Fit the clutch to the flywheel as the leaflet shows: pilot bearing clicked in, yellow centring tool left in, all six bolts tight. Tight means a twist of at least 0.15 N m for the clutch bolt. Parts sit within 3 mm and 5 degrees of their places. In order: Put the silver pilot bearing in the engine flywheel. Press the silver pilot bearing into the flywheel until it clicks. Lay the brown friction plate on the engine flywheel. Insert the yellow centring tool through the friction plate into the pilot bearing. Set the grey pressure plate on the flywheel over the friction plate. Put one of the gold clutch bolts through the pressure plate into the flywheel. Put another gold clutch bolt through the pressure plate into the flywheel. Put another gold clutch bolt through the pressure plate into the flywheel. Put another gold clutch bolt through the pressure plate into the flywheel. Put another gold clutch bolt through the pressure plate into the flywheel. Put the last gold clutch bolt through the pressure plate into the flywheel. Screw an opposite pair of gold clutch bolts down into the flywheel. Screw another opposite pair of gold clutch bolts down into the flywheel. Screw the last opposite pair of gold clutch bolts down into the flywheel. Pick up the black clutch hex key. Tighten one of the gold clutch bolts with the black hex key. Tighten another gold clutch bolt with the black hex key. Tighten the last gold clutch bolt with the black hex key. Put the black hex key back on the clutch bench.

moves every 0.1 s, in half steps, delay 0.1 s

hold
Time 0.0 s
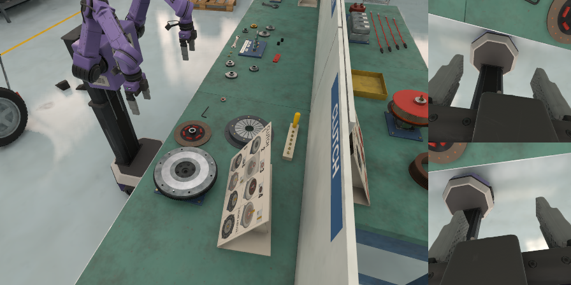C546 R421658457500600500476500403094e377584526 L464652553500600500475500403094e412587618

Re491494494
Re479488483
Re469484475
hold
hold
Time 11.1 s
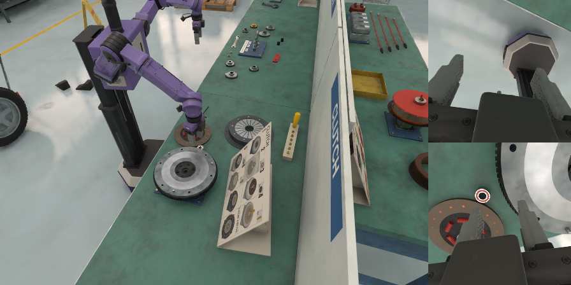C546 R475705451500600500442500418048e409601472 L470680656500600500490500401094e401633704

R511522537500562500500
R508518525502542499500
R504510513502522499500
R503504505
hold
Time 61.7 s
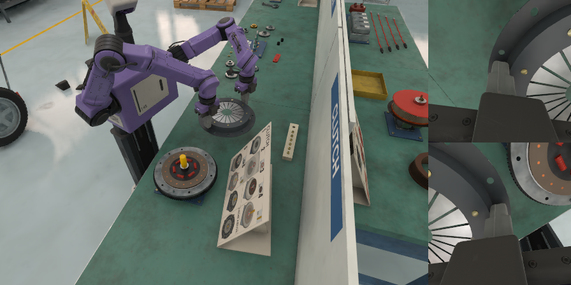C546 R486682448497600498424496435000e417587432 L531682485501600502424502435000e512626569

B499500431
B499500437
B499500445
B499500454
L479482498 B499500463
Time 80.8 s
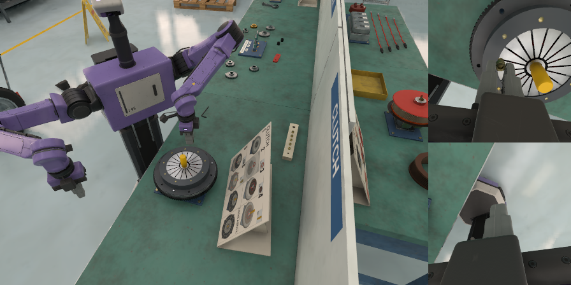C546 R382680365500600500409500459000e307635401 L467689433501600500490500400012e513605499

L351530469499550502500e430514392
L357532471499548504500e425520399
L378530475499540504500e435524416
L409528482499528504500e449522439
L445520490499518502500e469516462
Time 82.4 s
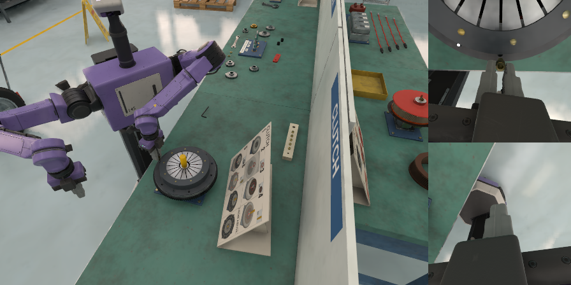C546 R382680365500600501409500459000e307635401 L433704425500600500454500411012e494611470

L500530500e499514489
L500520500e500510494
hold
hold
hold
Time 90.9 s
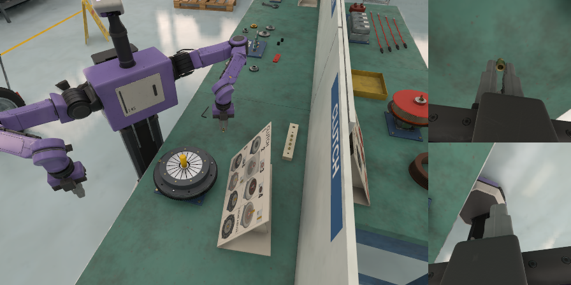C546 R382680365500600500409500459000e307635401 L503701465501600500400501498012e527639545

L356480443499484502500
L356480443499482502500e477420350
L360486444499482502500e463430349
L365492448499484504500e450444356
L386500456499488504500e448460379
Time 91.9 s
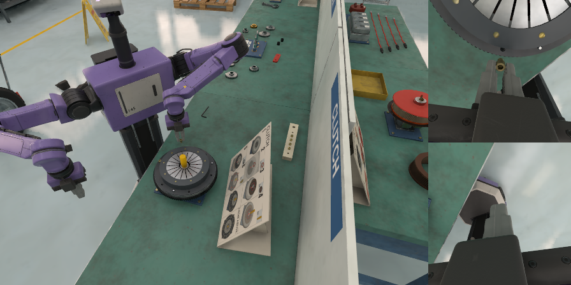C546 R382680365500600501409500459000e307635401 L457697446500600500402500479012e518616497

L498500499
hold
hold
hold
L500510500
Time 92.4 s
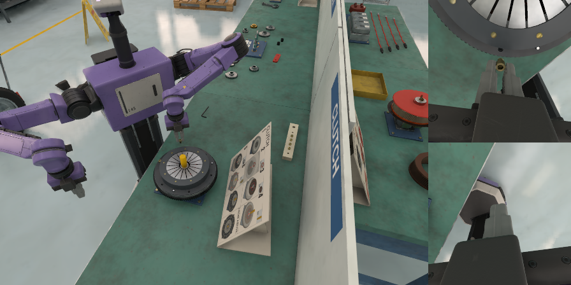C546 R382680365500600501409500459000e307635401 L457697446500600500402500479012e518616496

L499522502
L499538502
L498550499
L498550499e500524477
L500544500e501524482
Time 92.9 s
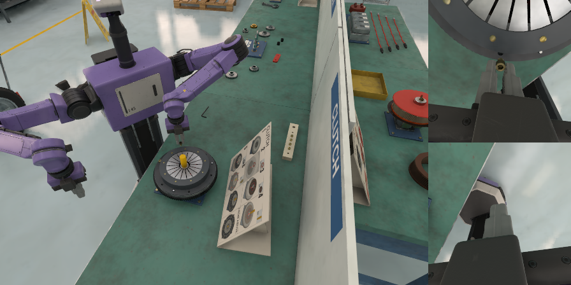C546 R382680365500600500409500459000e307635401 L457703446500600500402500479012e518618494

L499530502500498500500e501518488
L501520502
hold
hold
hold
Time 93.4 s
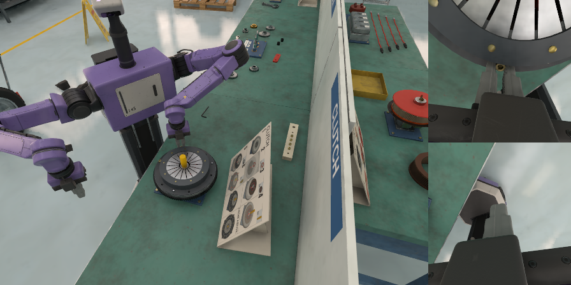C546 R382680365500600500409500459000e307635401 L457709446500600500402500478012e519621492

hold
L498504499500500500510
L498504499500500500509
hold
L500500500
L500492500
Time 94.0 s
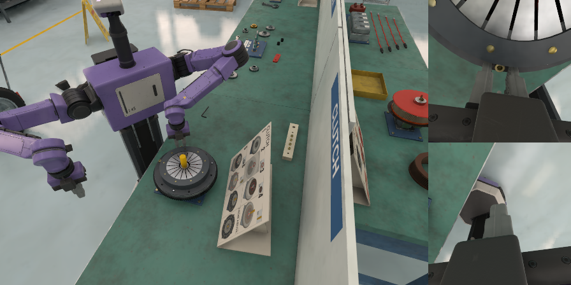C546 R382680365500600501409500459000e307635401 L456710446500600500403500478021e518621491

L501482502
L511468505500502500500
L528452512500504500500
L557452525500508500500e533496580
L591466539500512500500e548518614
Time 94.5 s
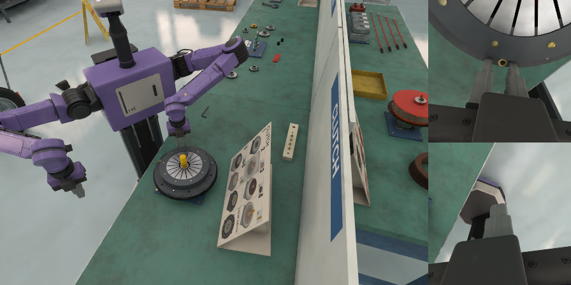C546 R382680365500600501409500459000e307635401 L458705446500600500402500479021e519619495

L620486552502516501500e553542640
L638504561502516499500e548560658
L644514563502518499500e534576662
L646518564501518498500
L649520562501518498500
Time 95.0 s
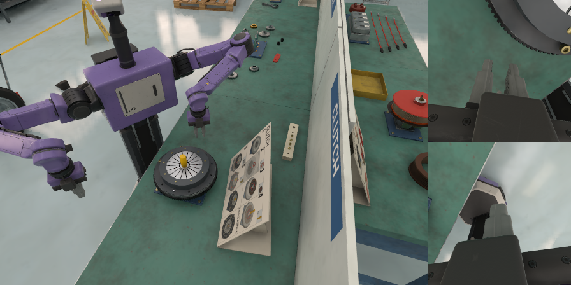C546 R383680365500600501409500459000e307635401 L485702458499600499400499490021e529631531

L649522560501518498500
L652522559502520499500
L653524553502520499500
L656522544503520497500
L657524533503518497500
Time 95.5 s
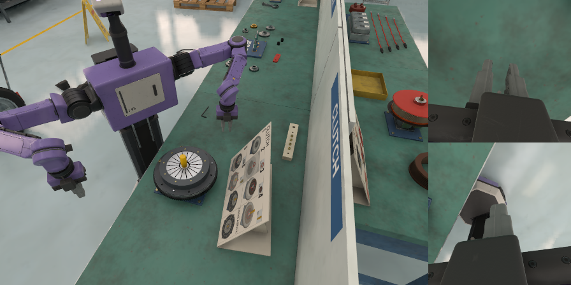C546 R382680365500600501409500459000e307635401 L513705469499600499400499503021e525644553

L660522524503518497500
L662522516501518498500
L664522510501518498500
L663522506501518498500
L663520504501518498500
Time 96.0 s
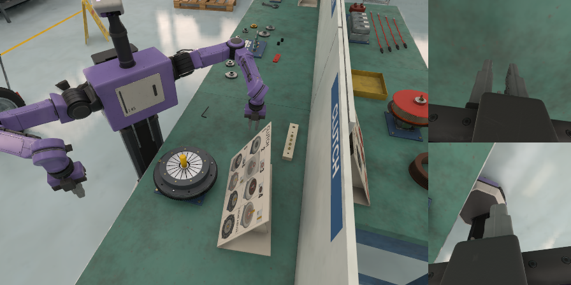C546 R382680365500600500409500459000e307635401 L545710475499600500401499516021e524646555

L664520502501518498500
L660518501499518496500e526484420
L656518500499518496500
L634516498499516496500
L605514497499512496500
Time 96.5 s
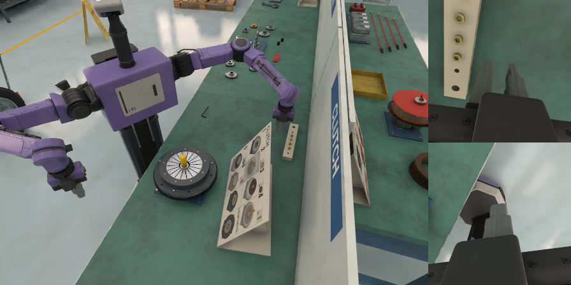C546 R382680365500600500409500459000e307635401 L579714476499600500404499529021e529641540

L568508497499508496500
hold
hold
hold
hold
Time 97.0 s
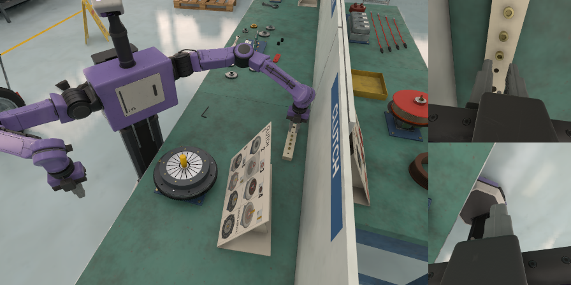C546 R382680365500600500409500459000e307635401 L593716476500600500406500534021e531642529

L502500499500500500500
hold
L500500500
L500502500
L499508502
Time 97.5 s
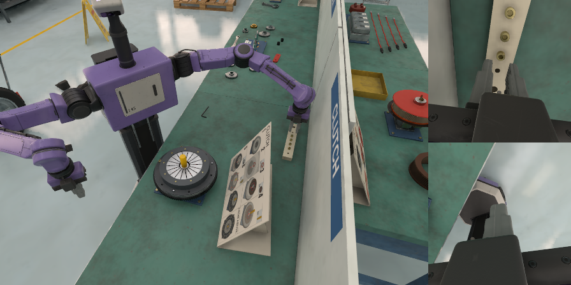C546 R382680365500600501409500459000e307635401 L593716476500600500406500534021e531642529

L500518500
L500530500
L500538500
L499534502
L500524500
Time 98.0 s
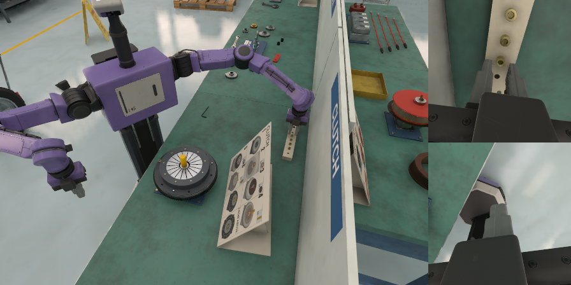C546 R382680365500600500409500459000e307635401 L593721476500600500406500534021e531643528

L500514500
hold
hold
hold
L500500500499500502479
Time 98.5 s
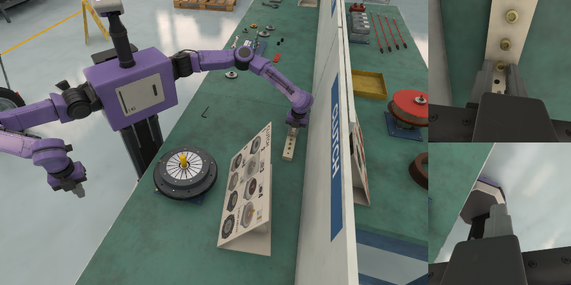C546 R382680365500600500409500459000e307635401 L593724476500600500406500534021e531644527

hold
hold
hold
L499498502
L499490502
L498476501
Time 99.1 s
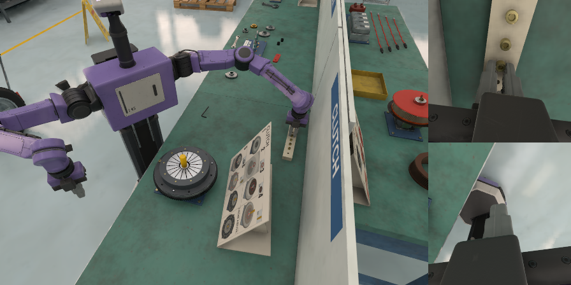C546 R382680365500600501409500459000e307635401 L593724476499600500406499534012e531645527

L484454499500502500500
L464436496500506500500
L429428492500508500500e488480569
L399428489500512500500e485488581
L377432487500514500500e482498582
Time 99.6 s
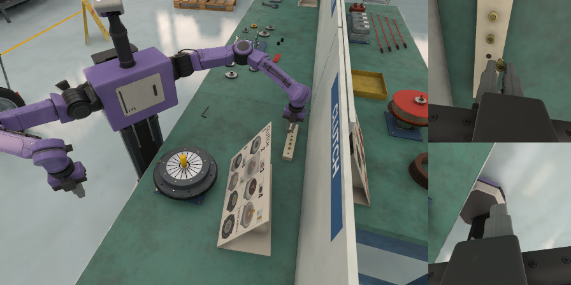C546 R382680365500600501409500459000e307635401 L586713475500600500407500537012e530641533

L367434484499516502500
L364436481501516502500
L362438479501516502500
L361446476501518502500
L358456473501518502500
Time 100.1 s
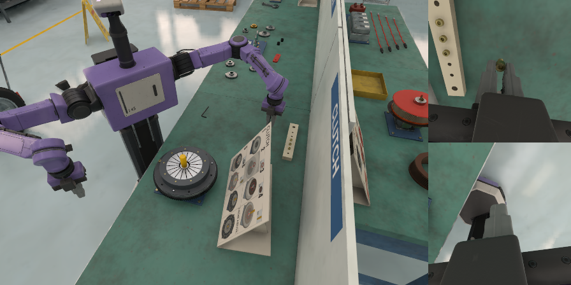C546 R382680365500600501409500459000e307635401 L559699471501600499412501547012e527641548

L358470465501518502500
L356482458501518502500
L359494448501518502500
L359498442501518502500e512464443
L361500434499518502500e512460422
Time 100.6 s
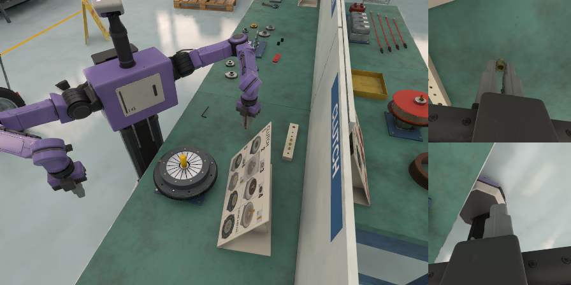C546 R382680365500600500409500459000e307635401 L530694462501600500419501559012e527638547

L362502430499518502500e510456409
L366504425499518502500e504452393
L368508424499518502500
L372512423499518502500
L383516430499516502500
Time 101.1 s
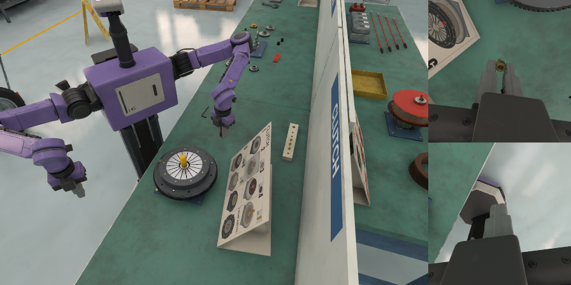C546 R382680365500600500409500459000e307635401 L502695446501600500427500568012e528628527

L408516444499512502500e483482408
L437514461497508503500
L464510479
L484506491499502502500
hold
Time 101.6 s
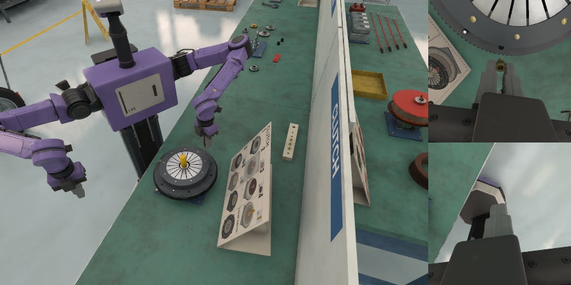C546 R382680365500600501409500459000e307635401 L487697436500600500432500574012e526623509

hold
hold
hold
L502510501
L502522501
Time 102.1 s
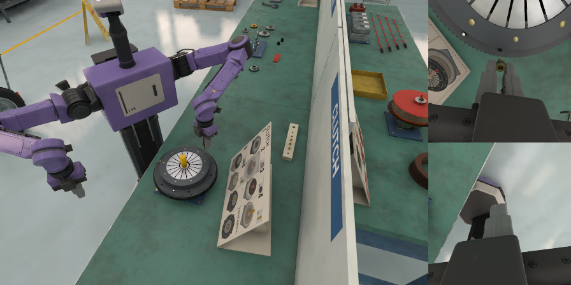C546 R382680365500600501409500459000e307635401 L487697436500600500432500574012e525623508

L500538500
L500550500
L500550500498500499500
L500542500
L499530502
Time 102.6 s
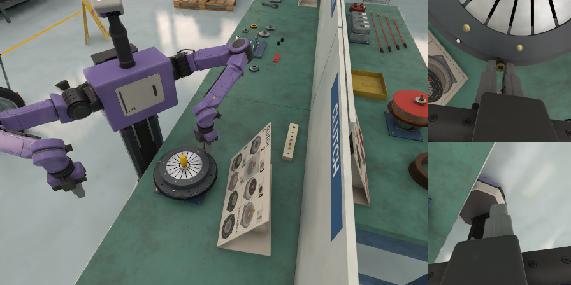C546 R382680365500600501409500459000e307635401 L487706436500600500432500574012e526626506

L499518502e503514497
L500510500
hold
hold
hold
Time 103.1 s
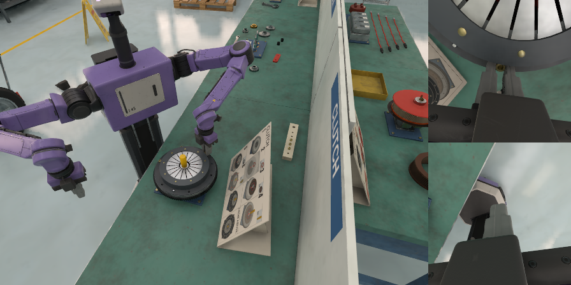C546 R382680365500600500409500459000e307635401 L487709436500600499432500574012e527628505

hold
L500502500500500500510
L499502502500500500509
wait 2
L500494500
L500482500
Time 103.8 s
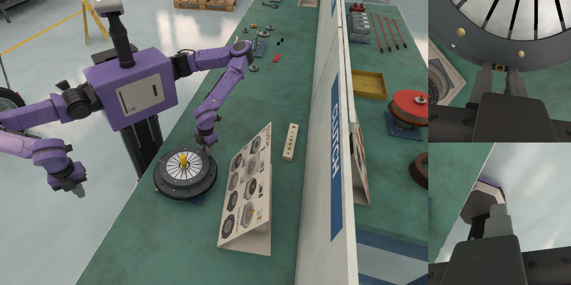C546 R382680365500600501409500459000e307635401 L487709436500600500432500574021e527628505

L508468507
L523454521500498500500
L547456545500494500500
L575472570500488500500e518512609
L599492589502484501500e519538633
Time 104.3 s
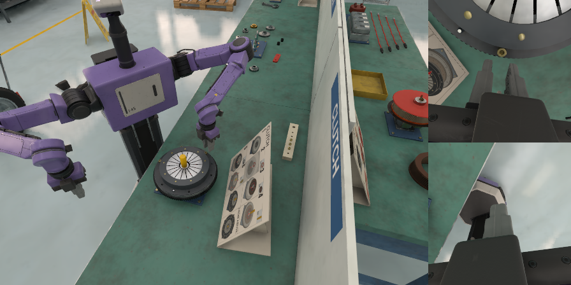C546 R382680365500600501409500459000e307635401 L490703439500600499431501573021e527626512

L614510600502482501500e512558645
L623520600502482501500e499566646
L628524598502482501500e487570638
L634524589502480499500e478566617
L641526581502480499500
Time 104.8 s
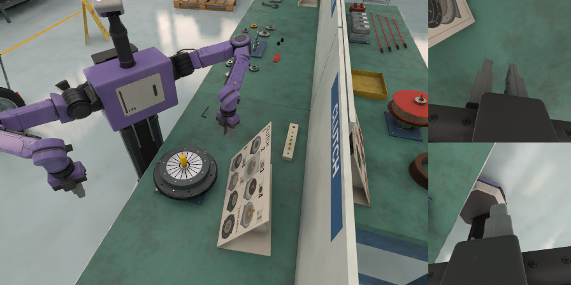C546 R383680365500600501409500459000e307635401 L513704459499600499423500564021e528637541

L645528565502480499500
L653526547501480498500
L658526530501480498500
L663526514501480498500
L665526500502480499500
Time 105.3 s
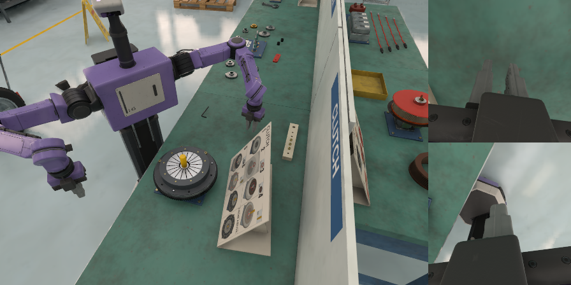C546 R382680365500600500409500459000e307635401 L543709472499600499415500552021e524645554

L665524492501480498500
L661522485501482498500e525480407
L656520479499482498500
L634518477499484496500
L604514478499488496500
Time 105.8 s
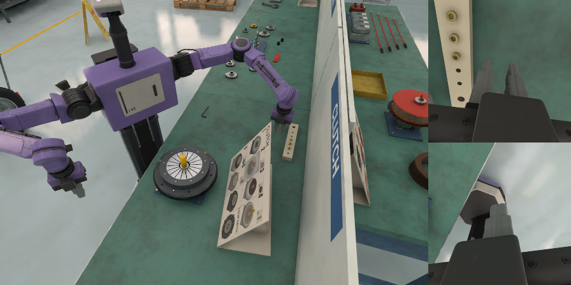C546 R382680365500600500409500459000e307635401 L576714471498600500408498540021e530640538

L567510486
L534504491
L514500496499498498500
L504500499
hold
